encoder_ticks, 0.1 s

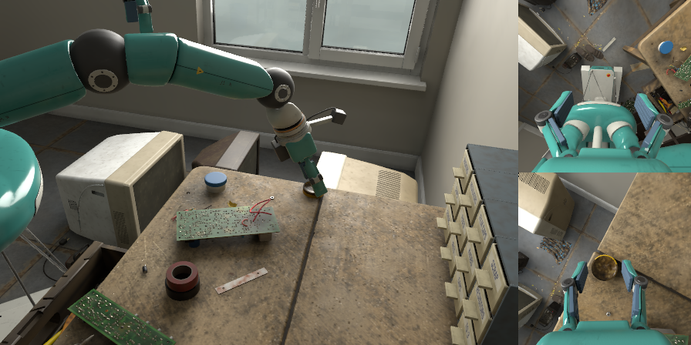R joints 13 59 48 -26 45 12, 728 -381 30, 40 -11 -91, -26 -97 0, 57. L joints -36 41 58 -16 94 37, 491 -24 289, 0 0 -100, 0 -100 0, 96. Torso joints 446. Camera 258 -957 512, 42 73 -54, 87 -49 2
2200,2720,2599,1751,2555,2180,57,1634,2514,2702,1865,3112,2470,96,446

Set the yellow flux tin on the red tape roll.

2203,2727,2607,1745,2540,2185,56,1634,2514,2702,1865,3112,2470,96,446
